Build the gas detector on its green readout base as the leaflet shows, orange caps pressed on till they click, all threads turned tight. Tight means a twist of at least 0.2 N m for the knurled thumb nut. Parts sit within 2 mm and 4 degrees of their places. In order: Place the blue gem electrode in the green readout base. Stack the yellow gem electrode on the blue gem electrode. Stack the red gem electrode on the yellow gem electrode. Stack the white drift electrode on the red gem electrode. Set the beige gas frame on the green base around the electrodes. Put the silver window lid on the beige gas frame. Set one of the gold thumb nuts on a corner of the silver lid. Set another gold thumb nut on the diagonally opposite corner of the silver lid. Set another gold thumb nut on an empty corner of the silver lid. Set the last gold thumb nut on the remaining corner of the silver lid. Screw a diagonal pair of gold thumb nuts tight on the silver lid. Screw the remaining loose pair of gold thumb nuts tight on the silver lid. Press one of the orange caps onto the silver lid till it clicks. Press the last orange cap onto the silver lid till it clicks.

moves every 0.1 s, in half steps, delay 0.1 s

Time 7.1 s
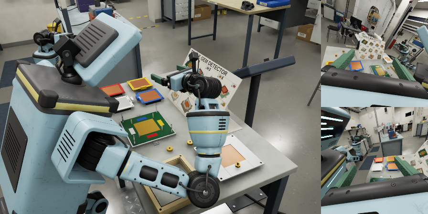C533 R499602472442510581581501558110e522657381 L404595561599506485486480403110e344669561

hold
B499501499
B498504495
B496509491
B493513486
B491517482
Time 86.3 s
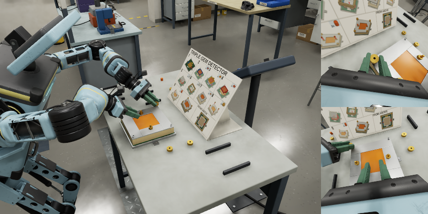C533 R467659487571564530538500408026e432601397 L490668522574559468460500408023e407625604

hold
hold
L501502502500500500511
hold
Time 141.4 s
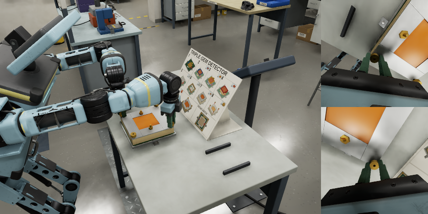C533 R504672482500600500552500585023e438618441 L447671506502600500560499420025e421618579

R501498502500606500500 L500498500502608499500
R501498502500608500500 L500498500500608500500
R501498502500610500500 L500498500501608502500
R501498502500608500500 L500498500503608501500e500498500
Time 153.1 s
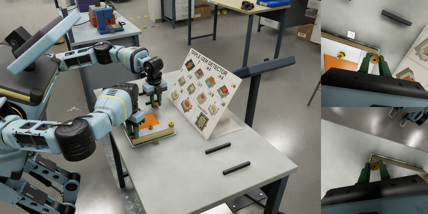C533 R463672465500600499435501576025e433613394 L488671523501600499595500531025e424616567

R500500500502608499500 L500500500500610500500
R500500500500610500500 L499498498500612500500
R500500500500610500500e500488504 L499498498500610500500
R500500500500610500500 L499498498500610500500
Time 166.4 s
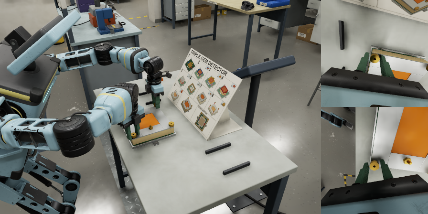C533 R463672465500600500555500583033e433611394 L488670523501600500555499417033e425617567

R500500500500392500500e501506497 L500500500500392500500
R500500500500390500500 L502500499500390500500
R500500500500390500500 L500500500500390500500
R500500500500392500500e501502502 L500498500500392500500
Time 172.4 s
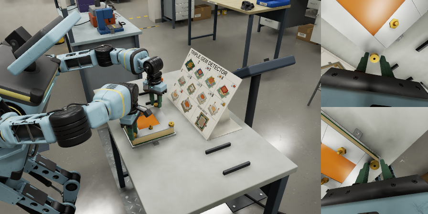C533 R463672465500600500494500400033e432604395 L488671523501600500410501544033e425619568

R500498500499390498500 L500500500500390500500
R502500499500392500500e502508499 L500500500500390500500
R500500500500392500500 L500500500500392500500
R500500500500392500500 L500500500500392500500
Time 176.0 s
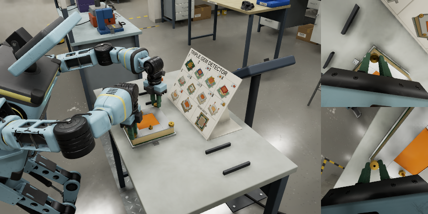C533 R463672465500600500550500586023e433612393 L488671523501600500560499420025e425618567

R500500500500608500500 L500500500500606500500
R500500500500608500500 L500500500500608500500
R500500500500606500500e498490501 L500500500500608500500
R500500500500608500500 L498500501500608500500
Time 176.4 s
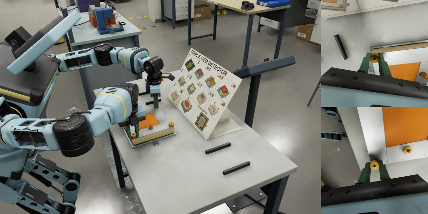C533 R463672465500600500598500522023e433610394 L488671523501600500482500402025e425618567

R500500500500608500500 L498500501502606499500
R500500500500606500500e499484505 L500500500502606499500
R500500500500606500500 L500500500500608500500
R500500500500608500500 L500500500500608500500
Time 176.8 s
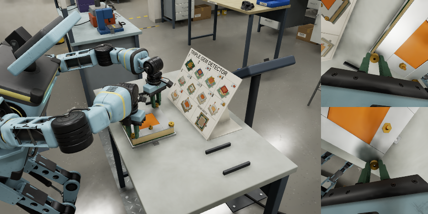C533 R463672465500600500583500444023e432607394 L488671523501600500416501446025e425618567

R500500500500608500500 L500500500500608500500
R500500500500608500500 L500500500500608500500
R500500500500610500500e498484504 L500500500500610500500
R500498500500610500500 L500498500500610500500
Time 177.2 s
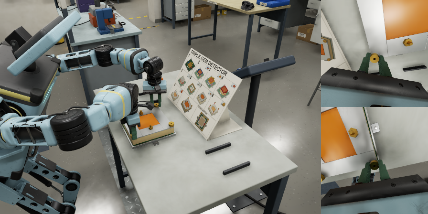C533 R463672465500600500514500401023e432605395 L488671523501600500403501525025e425619568

R501498502500608500500 L501498502500608500500
R500498500500608500500e497482507 L500498500500608500500
R500498500500612500500 L500498500500608500500
R500498500500612500500 L500498500500608500500
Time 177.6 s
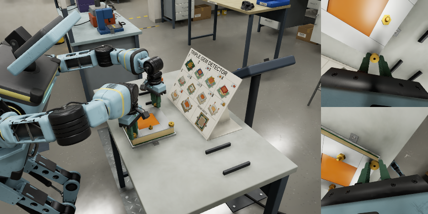C533 R463672465500600499438500421025e431601396 L488671523501600499453501588024e425620568

R501500502500604500500 L500500500500600500500
R499500503500564500500 L500500500500564500500
R501500502500522500500 L500500500500524500500
hold
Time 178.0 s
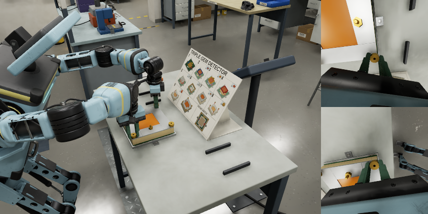C533 R463672465500600499409500459024e431600396 L488671523501600499498501600024e425620567

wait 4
L500502500
hold
hold
L500502500500528500500
L500502500500552500500
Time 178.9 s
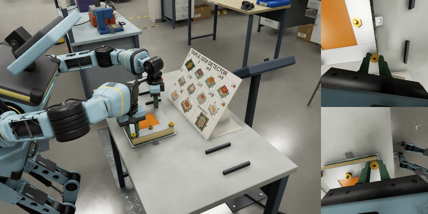C533 R463672465500600499408500460024e431600396 L488671523501600499506500600025e425620567

L500502500499540498500
hold
L500502500500502500500
hold
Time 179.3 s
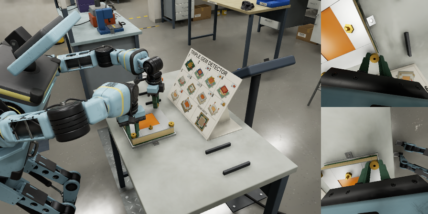C533 R463672465500600499408500460024e431600396 L488671523502600499523500597025e425620568

R500500500500502500510 L500502500500500500510
L500502500500500500509
hold
hold
R500498500 L500496500
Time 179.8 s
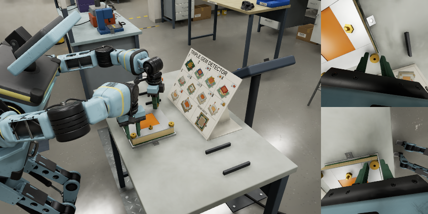C533 R463672465500600499408500461034e431600396 L488671523502600499524500597034e425621568

R500488500 L500488500
R500480500 L500480500
R500476500 L500474500
R500476500 L500476500
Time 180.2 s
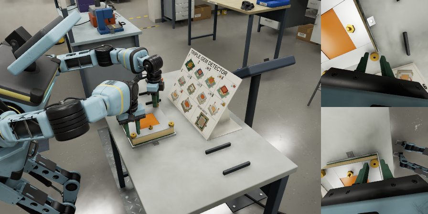C533 R463669465500600499408500461034e431598396 L488667523502600499523500597034e425619568

R500486500 L500486500
R500496500
hold
hold
R502496485496492498500 L498488504501492502500
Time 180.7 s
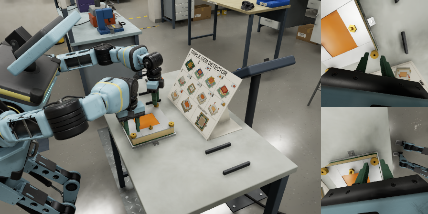C533 R463667465500600499408500461034e430598396 L488665523502600499523500597034e425618568

R505492462491482494500e488486484 L495478508501478502500
R509488434485472490500 L488482514499450503500
R511482414478462487500 L480494524499422505500e493492530
R514480405477456486500 L477502531500406507500e491496536
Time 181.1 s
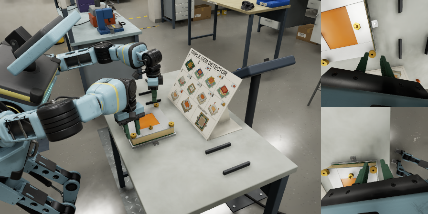C533 R465664451508599489418500442034e426595389 L485662526499600499487501599034e423616571

R519476400477454481500 L473500533498398508500e488494542
R517478401480454479500e453510426 L472500531497396507500
R517476401482454478500e446528416 L475500532496394505500
R518478402484456477500e441536419 L478502530494396506500
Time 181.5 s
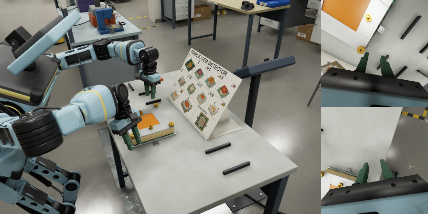C533 R469659429528594481444501417034e416597373 L479663533497600494421501561034e420615582

R520474406484456474500e430542416 L483496534491394505500
R515478413487458475500e423550420 L491500538489398502500
R516478418490460476500e419554428 L499498545488400500500
R516478422493462476500e417562436 L511500552485404498500
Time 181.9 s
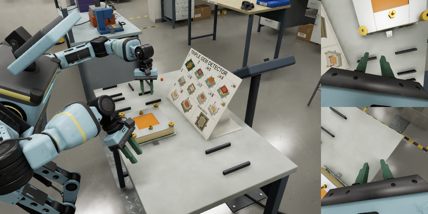C533 R473654410551585486473501404034e399607355 L477662542503599485401501487034e413616595

R514480423494462478500 L524500558482410494500
R514482426495464477500 L538500563479418489500
R513480429498464478500 L550498570479422485500
R512480434501464478500 L559498574481434481500
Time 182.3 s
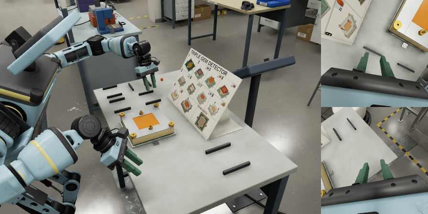C533 R476649394567574501501500400034e380620345 L485662556523595478429501429034e405618605

R512482439501466478500 L567498576483444480500
R511486449501474483500 L575496576484454477500
R506488464502482487500 L580496578486460473500
R503494482500490493500 L580498578488462472500e498508504
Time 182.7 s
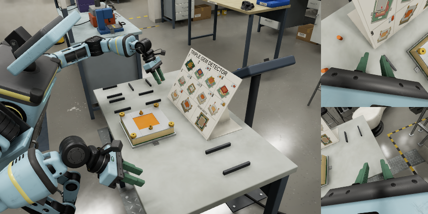C533 R479646383574565517522500402034e369626342 L501661573547586480460500408034e402621609

R501498495 L577496577491464473500
L575498576495466473500
L571506571496468474500
L559532558498474478500
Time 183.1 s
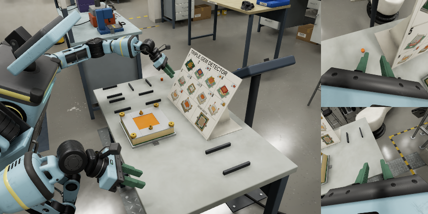C533 R479645382575564518523500403034e368626342 L517661590567573490486500401034e404624608

L542558542500482484500
L523562523499490491500
L508546505
L500524500
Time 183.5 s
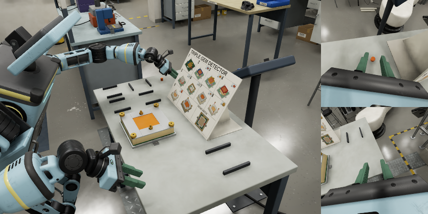C533 R479645382575564517523500403034e368626342 L523672596573568496495499400034e406631605

L499506498502500499500
hold
L500500500
L503504501
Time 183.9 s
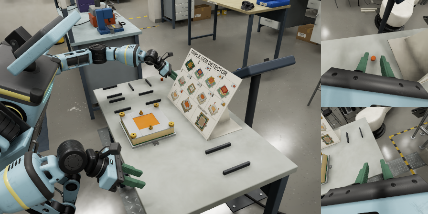C533 R479645382575564517523500403034e368626342 L523673596574568496495500400034e406631605

L509514499
L515526498
L514534496
L509534499
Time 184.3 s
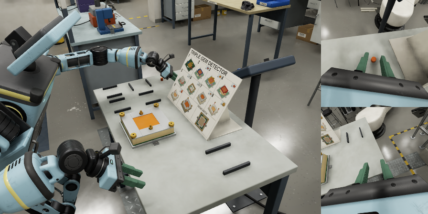C533 R479645382575564517523500403034e368626342 L525678596573568496495500400034e408634602

L504522500
hold
hold
L500500500500500500466
hold
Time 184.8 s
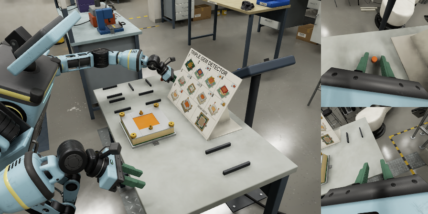C533 R479645382575564517523500403034e368626342 L526681596574568496495500400034e409635601

hold
hold
L499498498
L497490499
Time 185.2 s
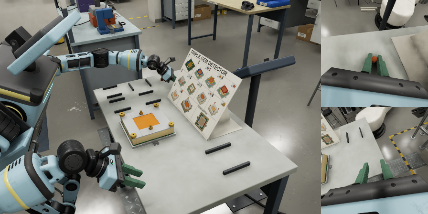C533 R479645382575564517523500403034e368626342 L526681596574568496495500400015e409635601

L497480502
L492470502
L485466502
L484470500
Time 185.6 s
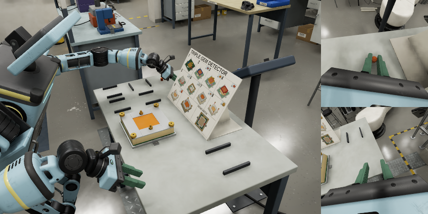C533 R479645382575564517523500403034e368626342 L524676596574568496495500400015e407632604

L487478501
L493488500
hold
hold
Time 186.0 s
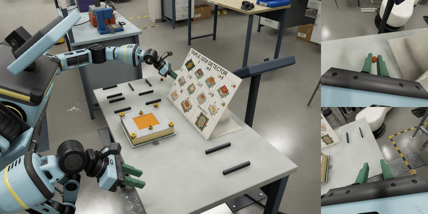C533 R479645382575564517523500403034e368626342 L522672596573568496495500400015e405631606

L500484500
L498464501
L487440498
L471432494
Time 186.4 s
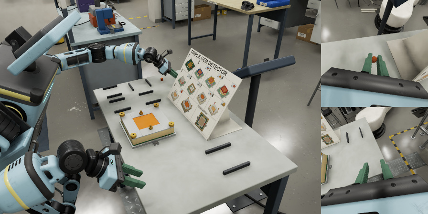C533 R479645382575564517523500403034e368626342 L521667596573568496495500400015e404628608

L445452482500502500500e456468543
L426484463500506500500
L439498434498512501500
L464500410498516501500
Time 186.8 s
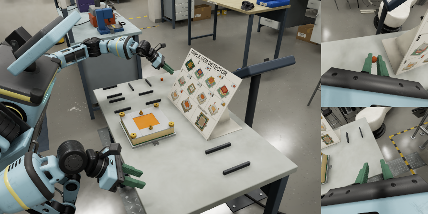C533 R479645382575564518523500403034e368627342 L509658590574567494492501400015e395623616

L476504395500518500500
L479502396500518500500
L476500395498518501500e518492484
L475500398500518500500
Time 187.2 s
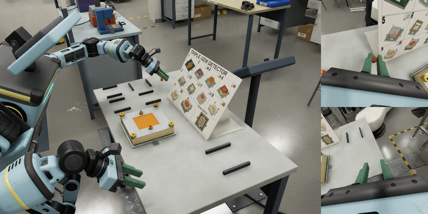C533 R479645382575564517523500403034e368626342 L503658567572567484479500402015e397623614

L477500397500518500500
L477502397501518502500
L475500398501518502500
L475500398498518501500e530494468
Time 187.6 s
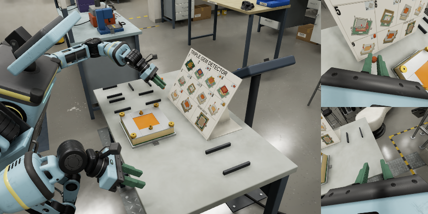C533 R479645382575564517523500403034e368626342 L498658544569568475465501406015e403623608

L475500398500518500500e530496465
L476498400500518500500e533494459
L475502398500518500500
L475500398500518500500
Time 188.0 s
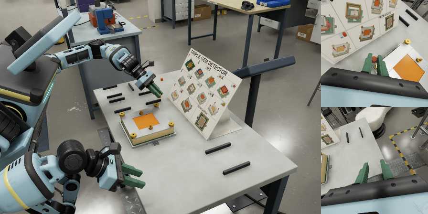C533 R479645382575564517523500403034e368626342 L493658521565568466453501412015e411622599

L475502398500518500500
L477500397500516500500e532498445
L476498400500516500500e530492442
L476498400499518498500e527496441
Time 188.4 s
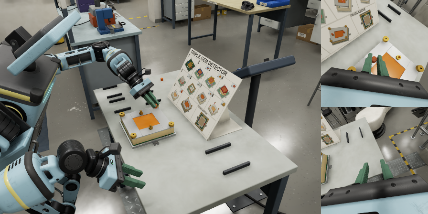C533 R479645382575564517523500403034e368626342 L488659499560568458442501419015e418622587

L478500406497516499500
L480506421500514500500
R500500500 L488512449500510500500
L493522474
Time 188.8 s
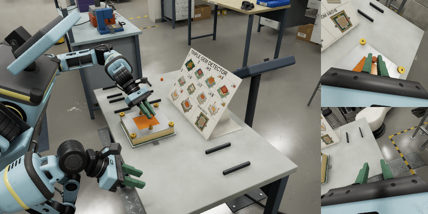C533 R479645382575564517523500403034e368626342 L484659479555568451433501426015e423623576

L498516492
hold
hold
L500506500500502500500
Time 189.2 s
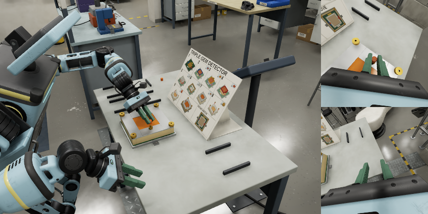C533 R479645382575564517523500403034e368626342 L483662477554568451432501427015e423624575

L500512500
L501514502
L501514502
L500516500
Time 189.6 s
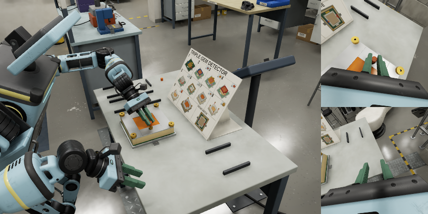C533 R479645382575564517523500403034e368626342 L483665477554568450431501427015e423626575

L500518500
L500512500
hold
hold
L500510500
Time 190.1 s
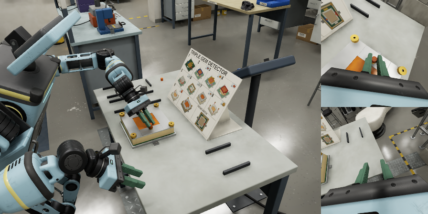C533 R479645382575564517523500403034e368626342 L483667477554568450432501427015e423627575

L500516500
L500524500
L500530500
hold
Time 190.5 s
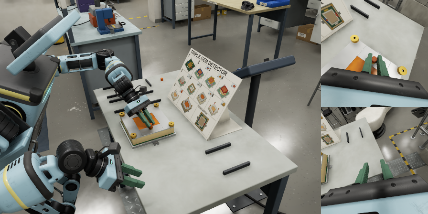C533 R478645382575564517523500403034e368626342 L483667477555566449431501427015e423628576

hold
hold
L498520501e503496493
L498512501
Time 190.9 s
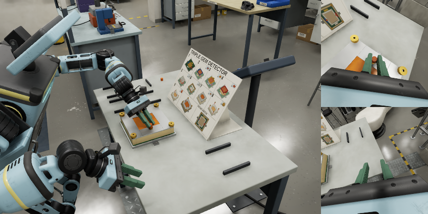C533 R478645382575564517523500403034e368626342 L483667477555566449431501427015e423628576

L498502501
L498494501
hold
hold
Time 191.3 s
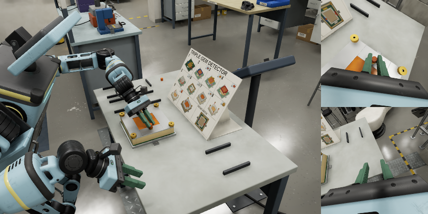C533 R479646382575564517523500403034e368627342 L483667477554568450432500427015e423627575

L498492501500500500511
hold
hold
hold
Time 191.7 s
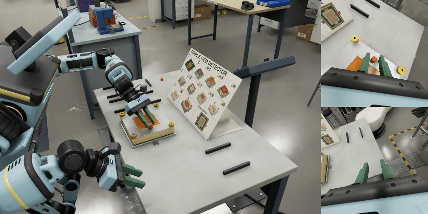C533 R479645382575564517523500403034e368627342 L483666477554568450432501427026e423626575

L502500499
L502488499
L500476500
L500472500
L501474502
